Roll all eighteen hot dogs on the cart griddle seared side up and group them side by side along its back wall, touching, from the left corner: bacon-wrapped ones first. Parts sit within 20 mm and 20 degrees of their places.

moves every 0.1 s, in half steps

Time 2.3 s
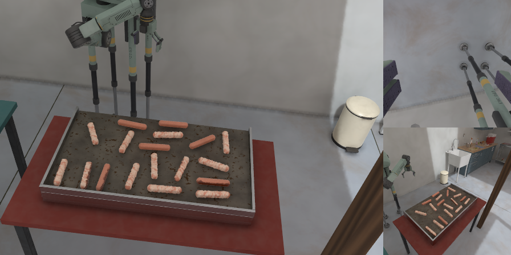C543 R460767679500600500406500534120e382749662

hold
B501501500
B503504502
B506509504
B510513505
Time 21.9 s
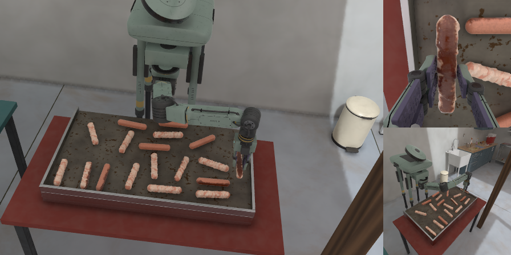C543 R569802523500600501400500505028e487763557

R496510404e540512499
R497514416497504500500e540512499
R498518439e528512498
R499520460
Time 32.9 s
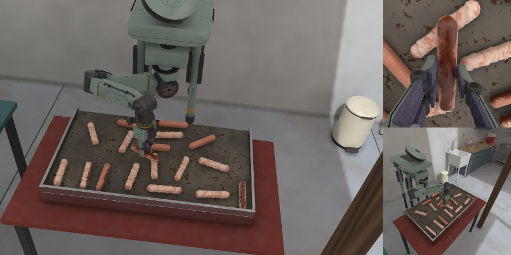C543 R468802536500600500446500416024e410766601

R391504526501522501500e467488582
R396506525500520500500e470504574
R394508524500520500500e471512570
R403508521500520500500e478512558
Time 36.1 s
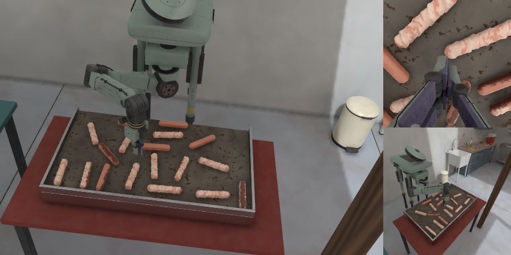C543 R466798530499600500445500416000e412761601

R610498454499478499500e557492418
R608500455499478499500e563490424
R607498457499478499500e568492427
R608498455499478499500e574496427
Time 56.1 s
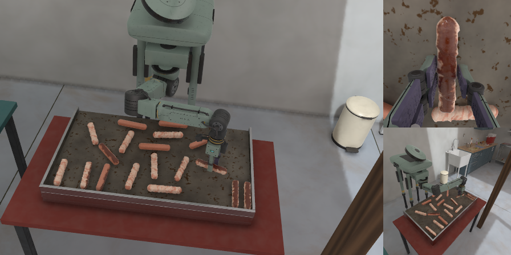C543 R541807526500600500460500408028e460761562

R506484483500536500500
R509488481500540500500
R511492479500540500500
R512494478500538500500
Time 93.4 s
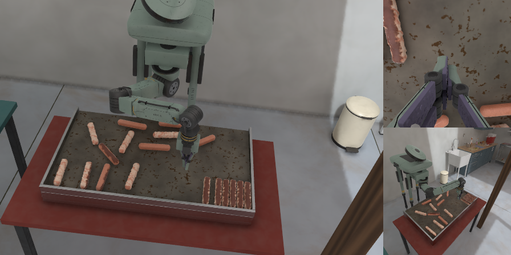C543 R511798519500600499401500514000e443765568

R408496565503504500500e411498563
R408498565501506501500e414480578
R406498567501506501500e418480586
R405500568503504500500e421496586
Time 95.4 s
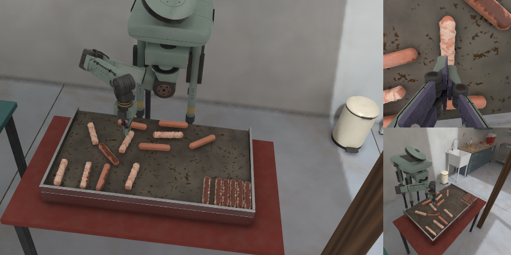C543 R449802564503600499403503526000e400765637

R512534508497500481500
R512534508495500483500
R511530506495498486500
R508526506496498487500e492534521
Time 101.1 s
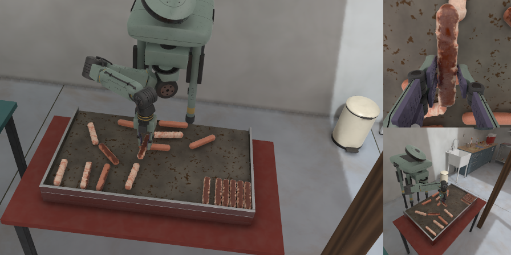C543 R472801544500600501402500518028e411757608

R588498436497494500500
R586502437e556506411
R588502436499496499500e561520404
R588504436500496500500e568518411
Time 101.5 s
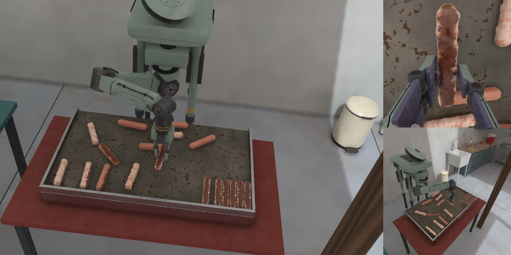C543 R489801533500600500401500515028e423758588

R588506436499494499500e574506424
R586508437497494500500e577502433
R585508436497494500500e581502437
R578510443e576506447
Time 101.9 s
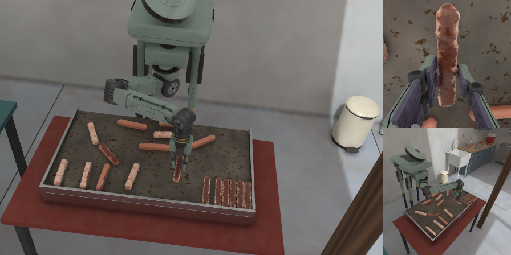C543 R507803520499600501401499512028e440759573

R566512451499496499500e567510458
R550514463499496499500
R531518474497496500500
R515512487
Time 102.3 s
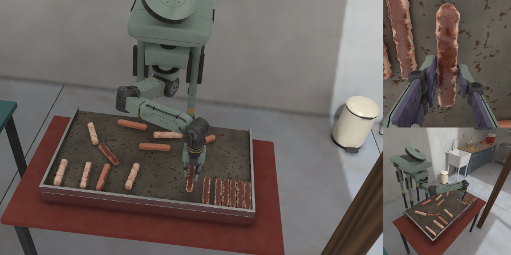C543 R520806510500600501400499508028e451761566

R503504494
hold
hold
R516510488
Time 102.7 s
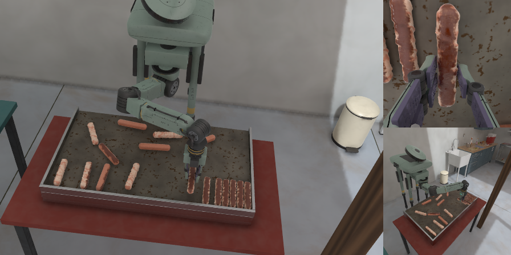C543 R521807509500600500400500508028e451761565

R529524476
R529542476
R515550487e509520489
R514540495
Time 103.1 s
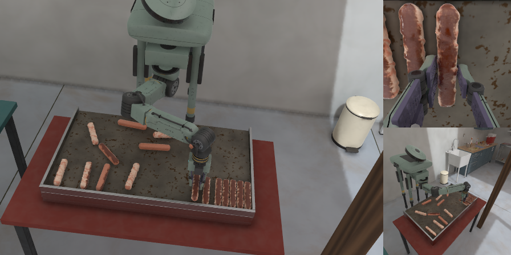C543 R525814505499600500400499508028e456765562

R520520498499500499500
R520508498
R514504498500500500512
hold
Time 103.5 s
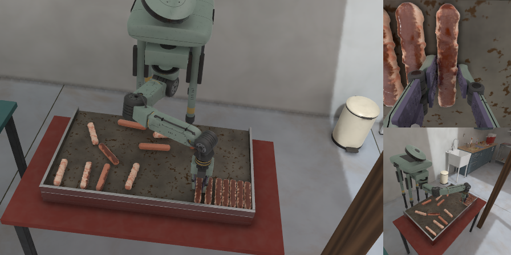C543 R529817505500600500400500508029e458767561

R504504499
R500500500
hold
hold
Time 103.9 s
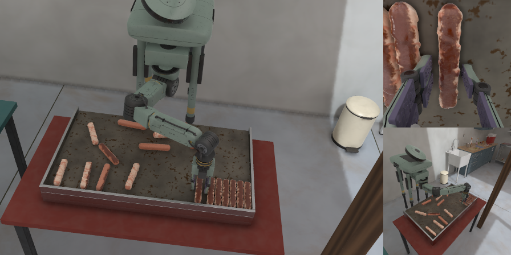C543 R529817505500600500400500508040e459767560

R497500500
R496494501
R496468501
R496440501500500497460
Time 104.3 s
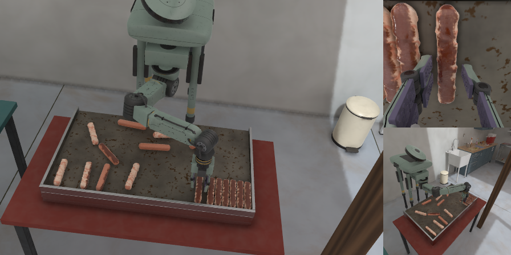C543 R529813505500600500400500508040e458766561

R487430506500498500500e498466513
R474436516500494500500e485464519
R452452528500492500500e458472528
R432468538500490500500e435484535
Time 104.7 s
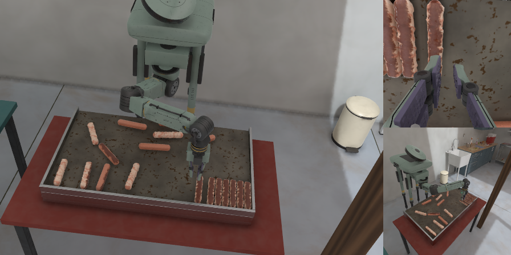C543 R522801509501600499400501504013e455760565

R413480550500490500500e416490544
R403486557503490500500e408496554
R398490558503490500500e407502561
R397494559501490501500e411506565
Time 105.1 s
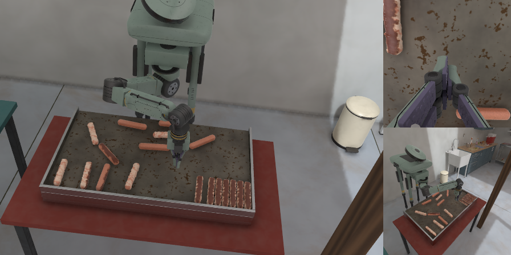C543 R502798520501600499400501496000e436758576

R398496561501490501500e415508570
R398498561503490500500e420510576
R397498559503490500500
R394500559503490500500
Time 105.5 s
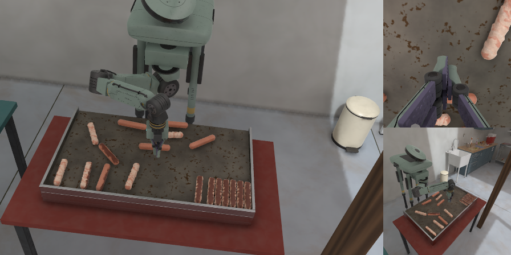C543 R480798533500600499401500489000e419761591

R397500559501490501500
R398500558501490501500e442518588
R397500559500490500500e451496607
R397500559501490499500e458496609
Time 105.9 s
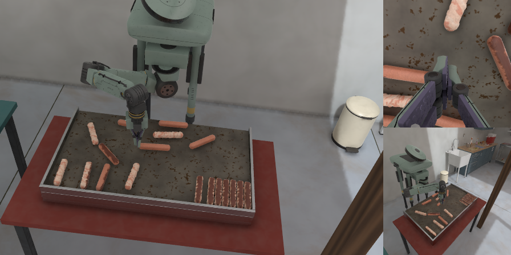C543 R459798545501600499402500482000e407764610

R395502560503490500500e468496610
R398504558503488500500e477498605
R397504559501490501500e481504604
R397502559501490501500e490498604
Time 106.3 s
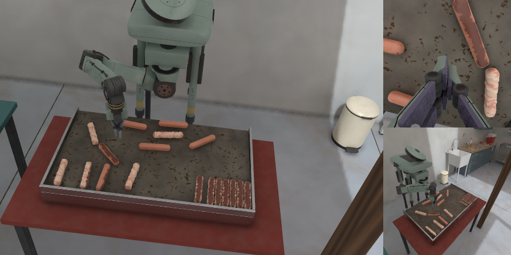C543 R438798557501600500403501475000e401764633

R400504559501490501500e494504595
R400506559501490501500e501500593
R409506551500490500500e506496581
R420506543500490500500e507500564
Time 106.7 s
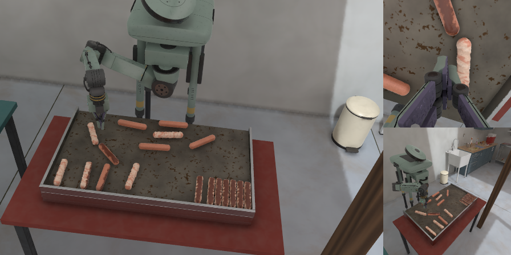C543 R418799569501600500405501468000e401764652

R443508533501492501500e504508540
R462510521501494501500e504502529
R481506509e505494517
hold
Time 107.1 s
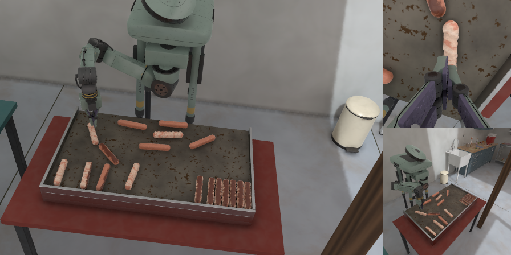C543 R411801572501600500407501464000e402765659

hold
R500500500
R501502501
R500514506503498494500
R500528508505498487500
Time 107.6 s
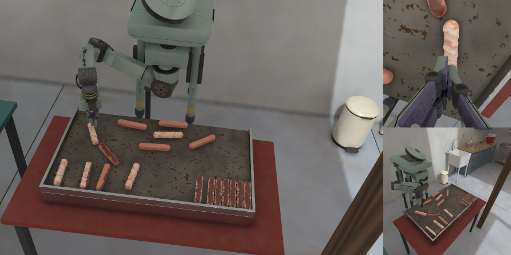C543 R411802573502600501407502464000e402765659

R501534510506500483500e498508507
R501534510506500483500e505492512
R499528511506500486500e502496509
R500526508505500487500e497512503
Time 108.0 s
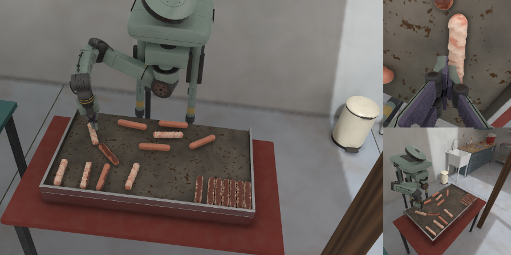C543 R411808575513599505408514464000e402766660

R498524504e496516501
R499522501500500497500e497514503
R496512498
R490506495
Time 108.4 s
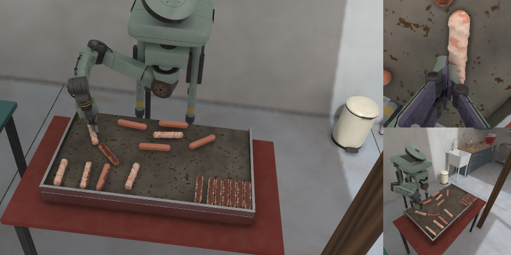C543 R411812576516598506408518464000e401769661

R474506489
R457508482
R450510481
R454510482e495504480
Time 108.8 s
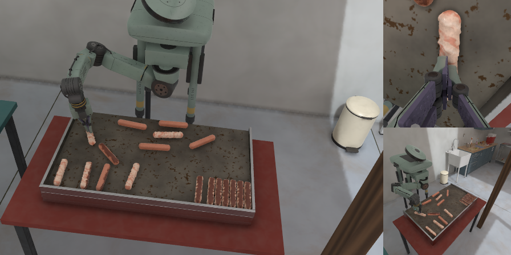C543 R404812573516598506408518464000e400770657

R472500487e499496487
R494486497e502490496
R521486508e504490510
R539496516e505494520
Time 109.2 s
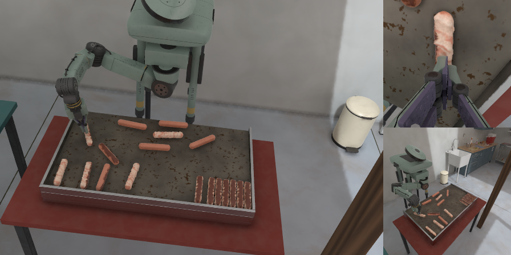C543 R402811572516598506408518464000e400769656

R531508513
R513514505
R499512499
R490506495
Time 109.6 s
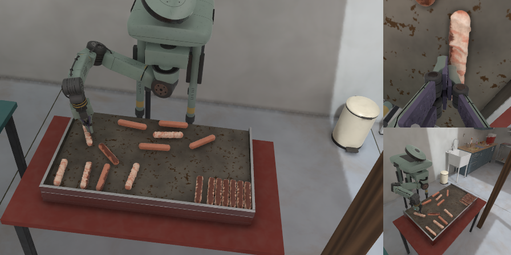C543 R406812574516599506408517464000e400769658

R471506489
R454506482
R450510481e495504477
R456510481
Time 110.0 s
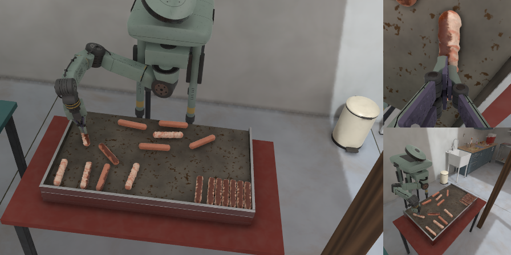C543 R398812571516598506408518464000e399770655

R472500487
R492484497500500503540
R504476504495500510540
R511476509492500518540
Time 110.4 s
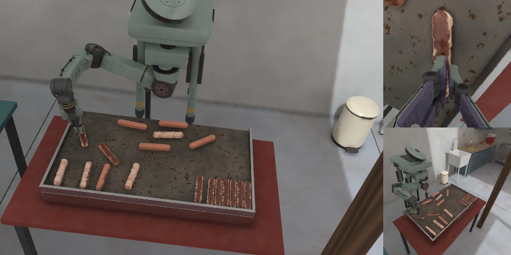C543 R395810570514599505408515464005e400769654

R514480512491500522537
R514480512493500522500
R510488508495500513500e510480520
Re505490509
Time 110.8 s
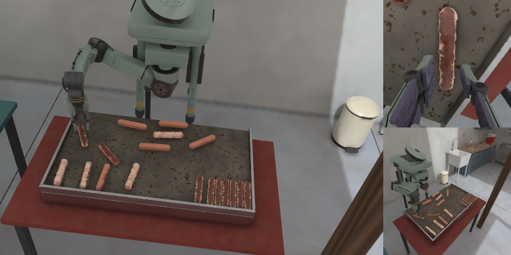C543 R398806572500600500407500464040e402764660

R500500500500500500500
hold
R500502497
R503516492
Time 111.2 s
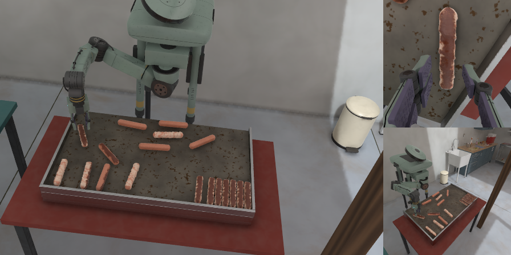C543 R398806572500600500407500464042e402764660

R505532485
R505542487
R502542493500500500484e496512498
R501536499e497512503
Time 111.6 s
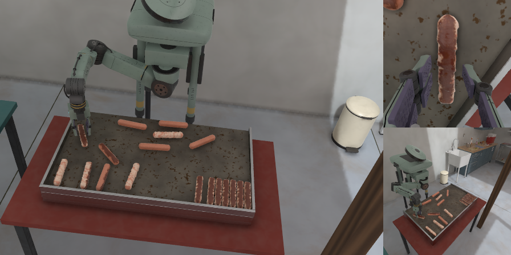C543 R399814569500600500407500464042e401767658

R500526500
hold
R499504501
hold
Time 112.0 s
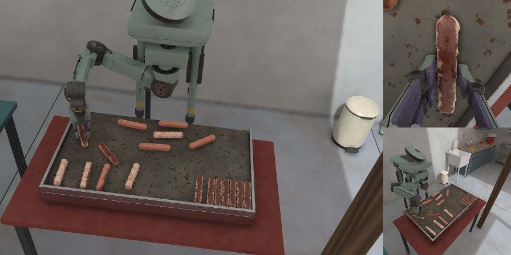C543 R399817569500600500407500464028e400769659

hold
hold
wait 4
R500470500
R501442499
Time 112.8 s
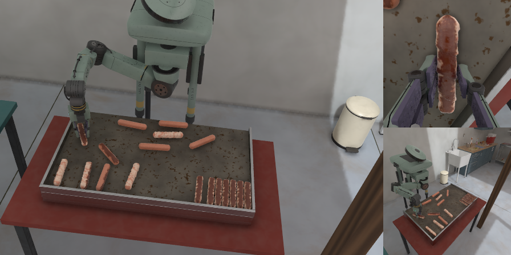C543 R398813569500600500407500464028e401768659

R512436492499504501500e509464489
R528454486500506500500e508468485
R548472475500508500500e507472475
R567480466500508500500e504476463
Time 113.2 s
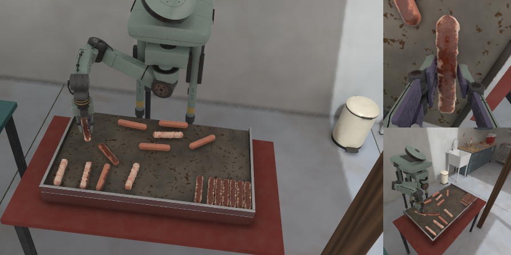C543 R406805566500600500405500468028e402762655

R583486457500510500500e506472454
R594488449500510500500e499488436
R599492448500510500500e495504426
R600492449499510499500e500498426
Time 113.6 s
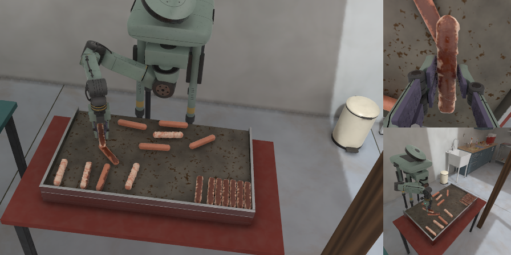C543 R425802556499600500403499475028e402759643

R597494449499510499500e512482427
R597494449500510500500
R601496448501510499500e513500410
R601498448499510499500e515506407
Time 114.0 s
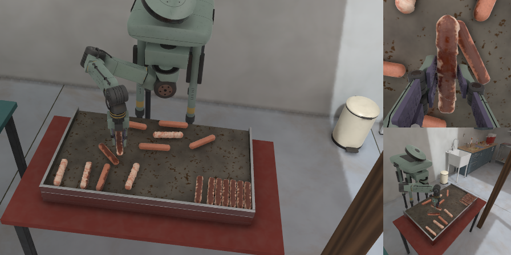C543 R446801545500600501402500482028e405756627

R600500446499510499500e525496412
R597498449500510500500e532498411
R599500448500510500500e534510404
R599502448499510499500e541504411
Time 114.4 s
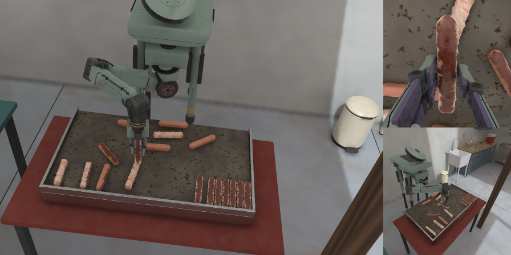C543 R466802534499600501401500489028e411757607

R600502449499510499500e550492419
R601502448499510499500e556504413
R599504448499510499500e556518411
R597508449500510500500
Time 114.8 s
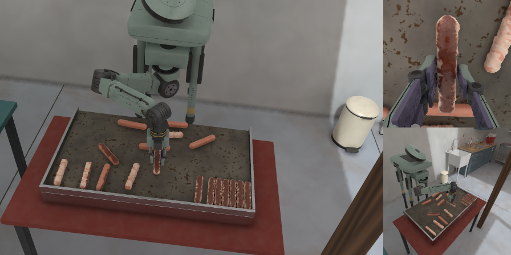C543 R487802524500600501400500497028e423758589

R597508449499510501500
R599506448497510500500
R590508453499510499500e573496447
R577510460499510499500
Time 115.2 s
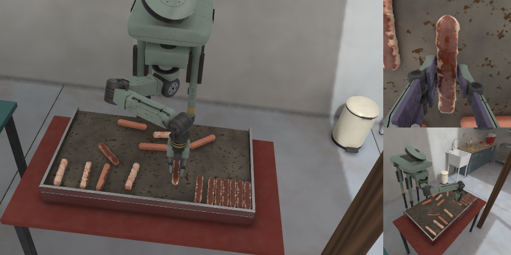C543 R506804514500600501400500504028e438758574

R557512470497508500500
R536514480497506500500
R516512491
R504504496
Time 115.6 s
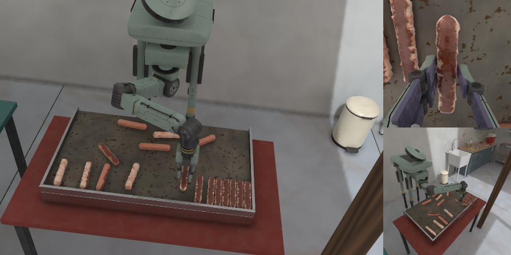C543 R513807510500600500400500508028e446759569

hold
hold
R514510477
R526522454
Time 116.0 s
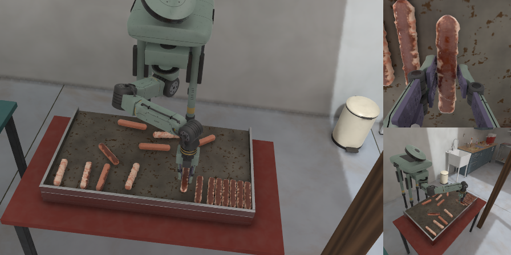C543 R515808507500600500400500508028e447760568

R526540460
R516550480e513522485
R516538494e508516490
R521522497e512508492
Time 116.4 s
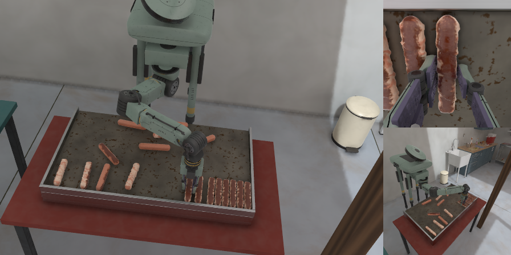C543 R519816503500600500400500508028e452764564

R520510498e513502494
R516504499500500500512
hold
hold
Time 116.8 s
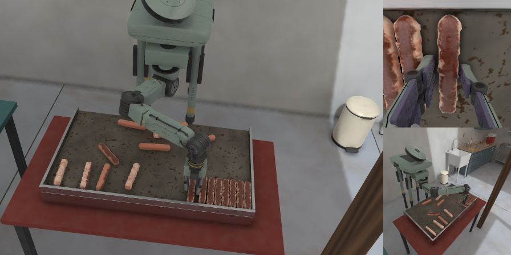C543 R522817503500600500400500508038e454765562

R500500500
hold
hold
R497500500
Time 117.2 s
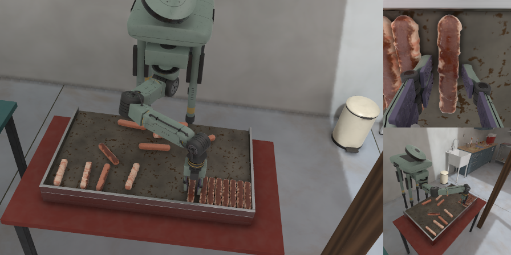C543 R522817503500600500400500508040e454765562

R494494500
R494470500
R496442501500500500460
R487428504
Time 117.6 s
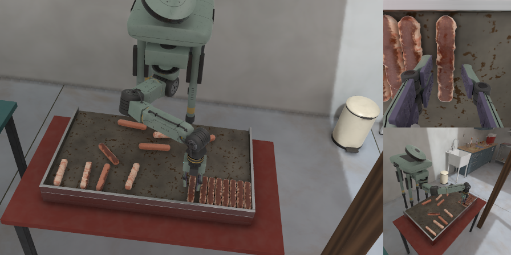C543 R521809503500600500400500508038e455763563

R471434504500502500500e492468518
R444450507500504500500e468472527
R423466511500504500500e449482533
R402482514501506499500e433490539
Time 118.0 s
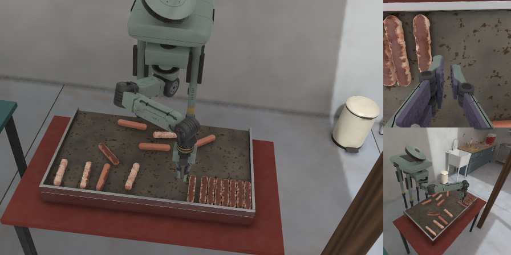C543 R508799505500600500401500510005e449757568

R390490516e427496545
R383494517500504500500e426498549
R384496519501506501500e431502549
R383500517501506501500e435504551
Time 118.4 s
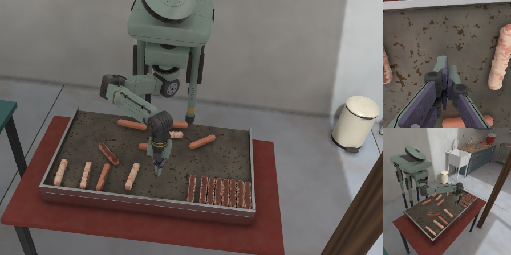C543 R484798508500600500401501514000e433757579

R387502516501504501500e443506550
R397504515500504500500e450508546
R412506513500504500500e460508539
R436510510500504500500
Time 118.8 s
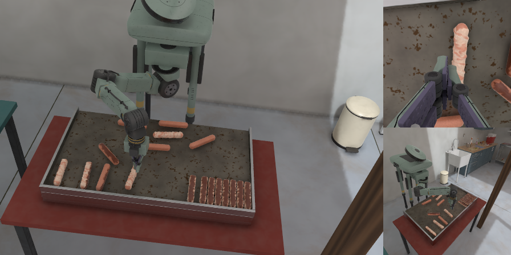C543 R464799511501600500401501517000e422758588

R456512505501504501500
R479508503
hold
hold
hold
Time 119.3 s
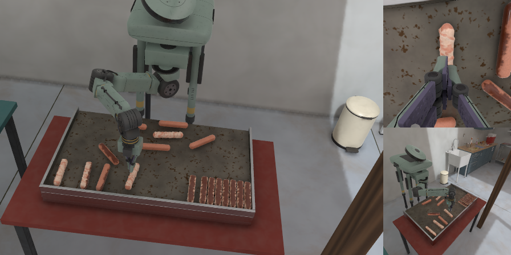C543 R460801512500600500402500518000e420760591

R506514503499500493500
R511528506498500486500
R511536509497500481500
R512534508495500483500
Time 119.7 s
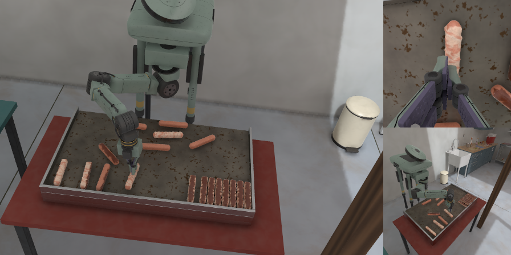C543 R461806513510600498402510518000e416764592

R510530508496500484500e478526517
R508526506498500489500
R504524504499500493500
R501520501
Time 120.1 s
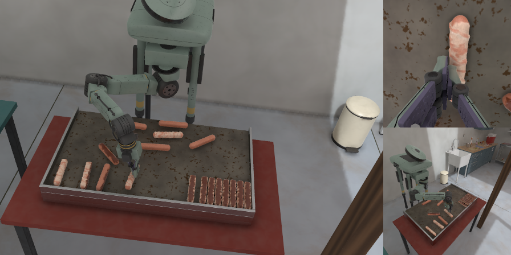C543 R463812514517599497403517518000e412769595

R496512501
R489506502
R470506506
R451508509
